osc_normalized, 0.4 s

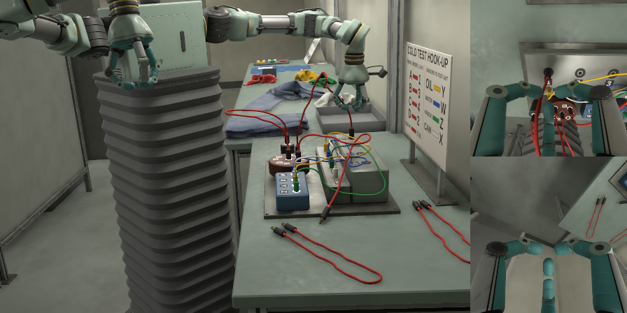R 478 -287 407, 25 -5 -97, 63 77 13, 22, tips 0 -19 133, 16 9 132, -16 9 133. L 400 480 207, -6 1 -100, 98 -19 -6, 23, tips 0 19 133, 17 -9 133, -18 -10 133. Base. Camera 1429 -747 561, -77 56 -29, 60 79 -8

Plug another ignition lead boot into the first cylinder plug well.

[-0.003, -0.002, 0.001, 0.000, 0.000, 0.000, 0.69, 0.000, 0.000, 0.000, 0.000, 0.000, 0.000, 0.000, 0.000, 0.000, 0.061, -0.159, 0.623, 0.013, -0.078, 0.228, 0.68, 0.000, 0.000, 0.000, 0.000, 0.000, 0.000, 0.009, 0.000, 0.000, 0.000, 0.000, 0.000]
